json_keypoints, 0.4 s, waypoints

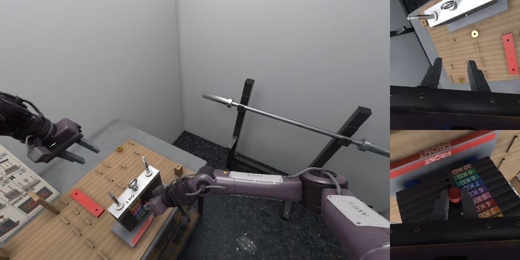R 409 146 114, 15 68 -72, -77 53 34, 20. L 470 293 356, 21 -32 -92, -43 82 -39, 42. Base. Camera 138 -4 761, 71 -5 -70, -7 -100 0
{"right": {"points": [391.1, 65.1, 201.1, 424.4, 135.5, 107.6, 393.4, 156.9, 121.3]}, "left": {"points": [444.0, 331.3, 466.3, 456.4, 317.8, 343.7, 483.0, 267.4, 367.6]}, "base": [0.0, 0.0, 0.000]}

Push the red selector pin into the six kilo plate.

{"right": {"points": [395.3, 71.0, 201.4, 420.4, 147.0, 111.5, 404.9, 157.6, 118.3]}, "left": {"points": [443.4, 330.4, 466.7, 455.8, 316.9, 344.2, 482.5, 266.5, 368.0]}, "base": [-0.1, -0.1, -0.001]}
